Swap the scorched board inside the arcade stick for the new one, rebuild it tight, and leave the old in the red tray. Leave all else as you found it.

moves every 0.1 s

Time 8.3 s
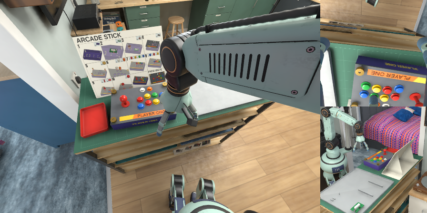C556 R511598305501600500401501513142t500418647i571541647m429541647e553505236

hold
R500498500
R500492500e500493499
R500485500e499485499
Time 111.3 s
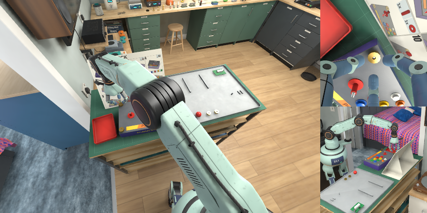C556 R440640355501600500573500568034t500475647i522512646m479512647e497560293

R500504501500519500500
R500508501500537500500
R500509501500543500500
R500509500500543500500
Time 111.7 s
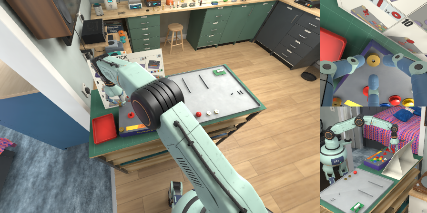C556 R440643355500600500597500523034t500475647i522512646m479512647e497561293

R500510500501544500500
R500510500501544500500
R500509500500544500500
R500509500500541500500t500505500i496498500m504498500
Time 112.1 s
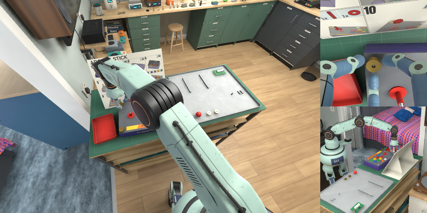C556 R440647355500600500591500459034t500475647i522512646m479512647e496562294

R500506500500526500500
R500503500t500505500i496498500m505498500
Rt500505500i496498500m505498500
Rt500501500i499500500m501499500
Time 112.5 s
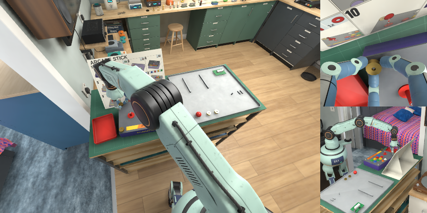C556 R440649355500600500584500446023t500481647i517510646m483510647e496563294

R500500500500500500500t500504498i495497498m505497497
Rt500505497i494496497m508495496
R500500500500496500500
R500500500500475500500t500506498i493496497m508495496
R500500500500453500500t500507497i492495496m510494495
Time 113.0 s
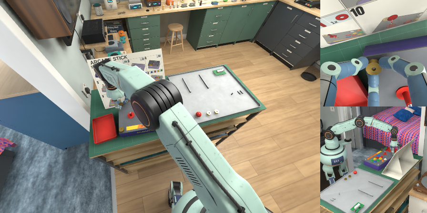C556 R440649355500600500591500459021t500482646i515509646m483509646e496563294

R500499500500442500500t500509496i491494495m512494494
R501499500500441500500t500510495i490493494m514494493
R501499500500440500500t500511495i488492493m515493492
R501499500500440500500t500512495m516493492
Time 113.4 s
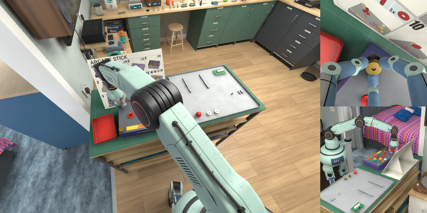C556 R440649355501600500590499544020t500482646i515509645m484508646e496563294

R500499500500440501500
R500499500500441501500i487492493m515493492
R500499501500441500500
R500499501500440500500
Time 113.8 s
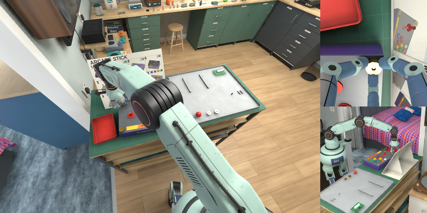C556 R440649355500600500521500598020t500482646i515509645m484508646e496563294

R500499500500440500500
R500499500501440500500
R500499501501440500500
R500499501500440500500
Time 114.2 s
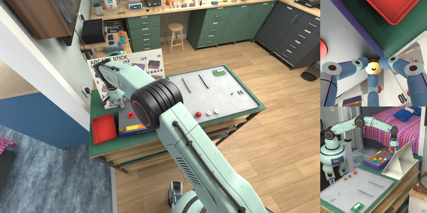C556 R440649355500600501437500578019t500482646i515509645m484508646e496563294

R500500501500440500500
R500500500500440500500
R500499500500440500500
R500499500500440500500m515494492
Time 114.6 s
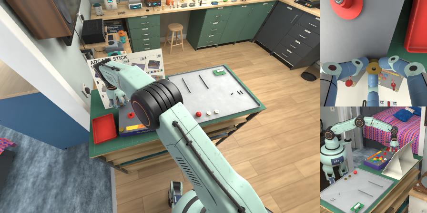C556 R440649355500600500400500499019t500482646i515509646m484508646e496563294

R500499500500440500500
R500499500500440500500
R500499500500440500500
R500500500500440500500t500509496i490493495m512495495
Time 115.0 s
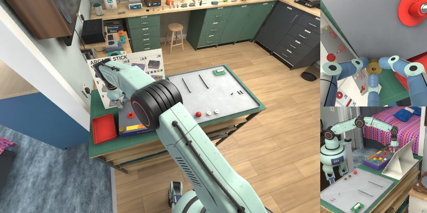C556 R440649355501600500438500422019t500483646i515509646m484509646e496563294

R500500500500440501500t500503499i497497499m504498499
R500499500500448501500t500499500i501500500m499500500
R500500500500489500500t500497500i503501500m498501500
R500500500500535500500t500495499i504502499m496502499
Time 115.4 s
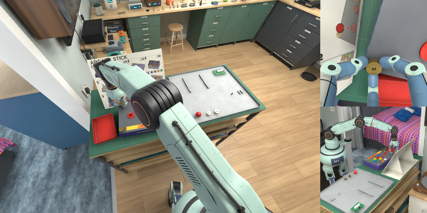C556 R440649355500600500492500400023t500481646i517510646m482509647e496563294

R500500500500555500500t500494500i505503500m496503500
R500500500500559500500
R500500499500560499500
R500500500500560500500
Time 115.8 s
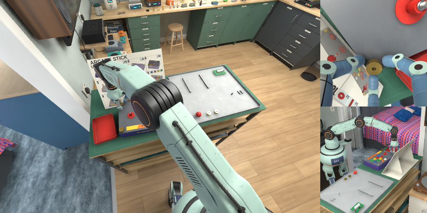C556 R440649355500600500419500441033t500475646i521513646m479512646e496563294

R500500500500559500500
R500500500499559500500
R500500500499560500500
R500500500500560500500
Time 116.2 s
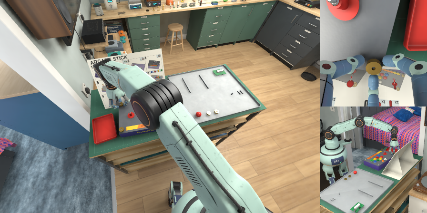C556 R440649355500600500404500526034t500475646i522513646m479512646e496563294

R500500500500560500500
R500500500500560500500
R500500500500560500500
R500500500500560500500
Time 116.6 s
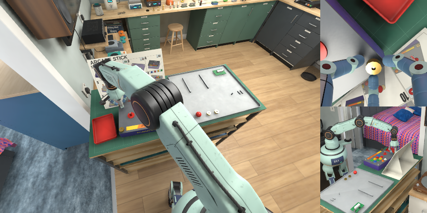C556 R440649355500600500461500592034t500475646i522513646m479512646e496563294

R500500500500559500500
R500500500500560500500
R500500500500560500500
R500500500500560500500
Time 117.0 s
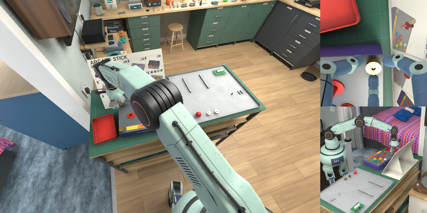C556 R440649355500600500546499589034t500475646i522513646m479512646e496563294

R500500500500560500500
R500500500500560500500
R500500500500559500500
R500500500500559500500t500504500i497498500m504498500
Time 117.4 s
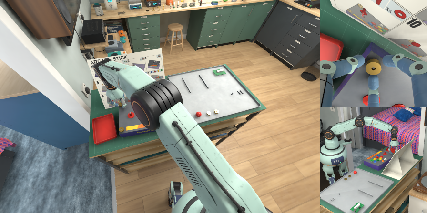C556 R440649355501600500598499518034t500475646i522513646m479512646e496563294

R500500500500559500500
R500500500500556500500t500505500m504498500
R500500500500536500500t500504500i497498500m504498500
Rt500504500i497498500
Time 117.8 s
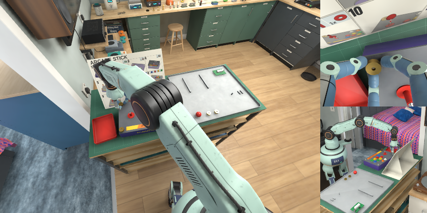C556 R440649355500600500585500447025t500480646i519511646m483510647e496563294

Ri497498500m500499500
Ri499499500m503498499
R500500500500496500500t500505498i495497498m507495497
R500500500500475500500t500508496i491495495m512493494
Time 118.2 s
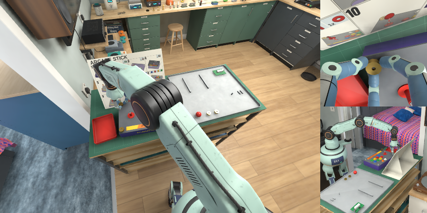C556 R440649355500600500585500448022t500481647i517510646m484510647e496563294

R500500500500453500500t500509496i490494495m512493494
R500500500500443500500t500509496i490493495m512493494
R500499500500441500500t500510495i489492494m514492492
R500499500500440501500t500511494i488492493m515491491
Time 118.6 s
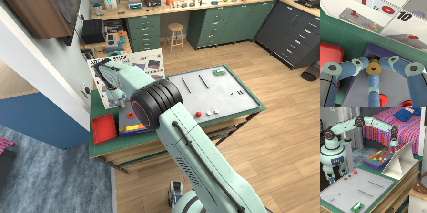C556 R440649355501600500597499523020t500482646i515510646m485509646e496563294

R500499500500440501500t500512494i487491492m516491491
R500499500501440500500
R500499500501440500500i488491493
R500499500500440500500
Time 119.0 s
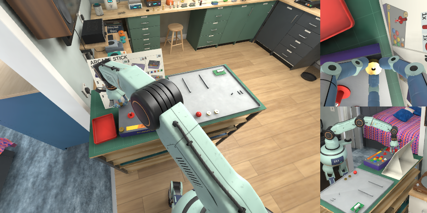C556 R440649355500600501542499591019t500482646i515509645m485509646e496562294

R500499500500441500500
R500499500500440500500
R500499500500440500500
R500499500500441500500
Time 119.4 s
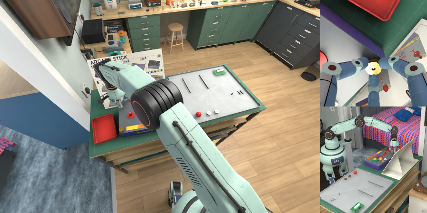C556 R440649355500600500456500590019t500482646i515509645m485509646e496563294

R500499500500440500500
R500499500500440500500
R500499500500441500500
R500499500500440500500
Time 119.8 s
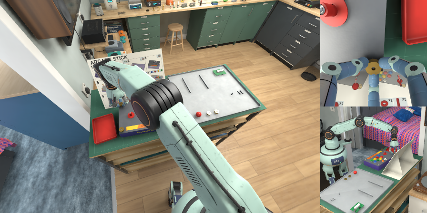C556 R440649355500600500402500521019t500482646i515509645m485509646e496563294

R500499500500440500500
R500499500500440500500
R500499500500440500500
R500499500501440500500
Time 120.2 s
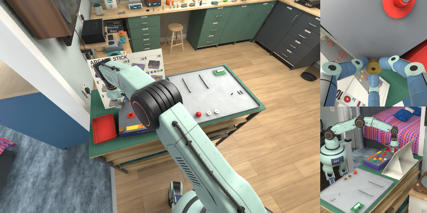C556 R440649355500600500422500437019t500482646i515509645m485509646e496563294

R500499500501440500500t500509496i491493495m511493494
R501499500500440500500t500503499i497497499m504497499
R500499501500449500500t500499500i501501500m499501500
R500499501500490500500t500497500i503501500m498502500
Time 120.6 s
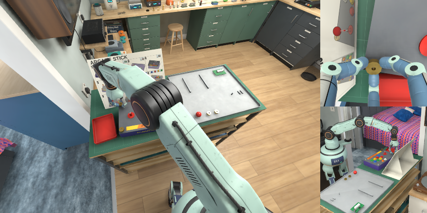C556 R440648355501600500496500400022t500482646i516510646m484510647e496563294

R500500500500534500500t500495499i504502499m496502499
R501500500500556500500t500496500
R500500500500560500500t500497500i502501500m497501500
R500500500500559500500t500498501i502501501m497501501
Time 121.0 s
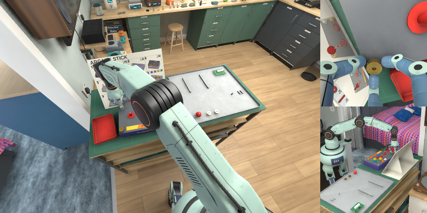C556 R440648355500600500435501424030t500477646i520512645m480512646e496563294

R500501500499560500500
R500500500499560500500t500498501
R500500500500559500500t500499500i501500501
R500500500500560500500
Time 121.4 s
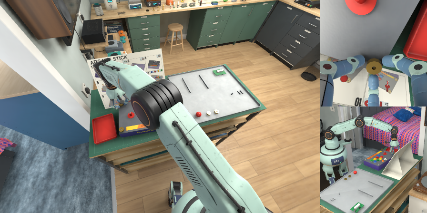C556 R440648355500600500400500504034t500475647i521513646m479512647e496563294

R500500499500560500500
R500500500500560500500
R500500500500560500500
R500500500499560500500
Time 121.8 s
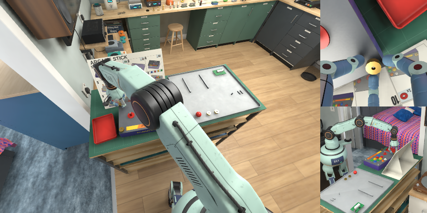C556 R440648355500600500441500581034t500475646i522513647m479512647e496563294

R500500500499559500500
R500500500500560500500
R500500500500560500500
R500500500500560500500
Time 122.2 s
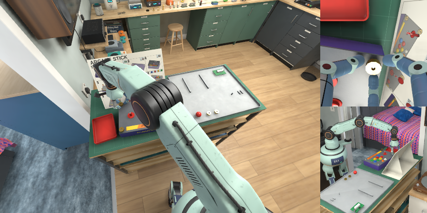C556 R440648355500600500525500597034t500475646i522513647m479512647e496563294

R500500500500560500500
R500500500500560500500
R500500500500560500500
R500500500500560500500
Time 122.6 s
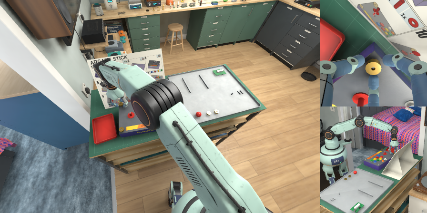C556 R440649355500600500591500540034t500475646i522513647m479512647e496563294

R500500500500560500500t500505500i495497500m505497500
R500500500500560500500
R500500500500555500500t500505500i495497499m505497499
R500500500500534500500t500505500i496498499m504498499
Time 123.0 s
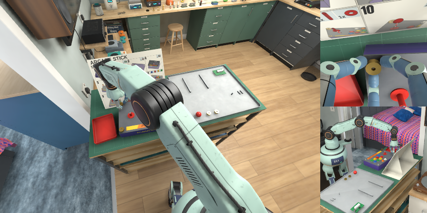C556 R440649355500600500590500455024t500480646i517510647m483510647e496562294

R500500500500512500500t500503499i495497498m506497498
Rt500507497i490494495m511493495
Rt500508496i489494494m512492494
R500500500500496500500i489494494
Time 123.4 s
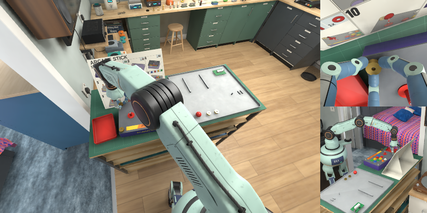C556 R440649355500600501584500446020t500482646i516508646m484509646e496562294

R500499500500475500500
R500499500500453500500t500508496m512493493
R500499500500442500500i488494494m513493493
R500499500500441500500t500510495i486493493m515492492
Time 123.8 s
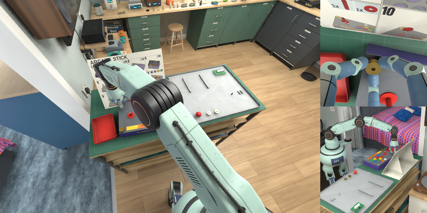C556 R440649355500600500600500501020t500482646i515508646m484509646e496563294

R500499500501440500500i485493492m515491491
R500499500501440500500t500511495
R500499500500440500500
R500499500500440500500
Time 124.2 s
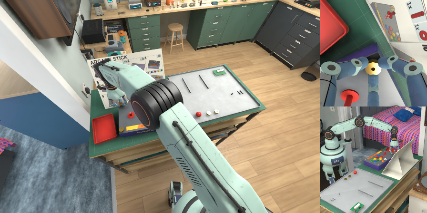C556 R440649355500600501562499579019t500482646i515508646m484508646e496563294

R501499500500440500500
R501499500500440500500
R501499500500440500500
R501499500500440500500
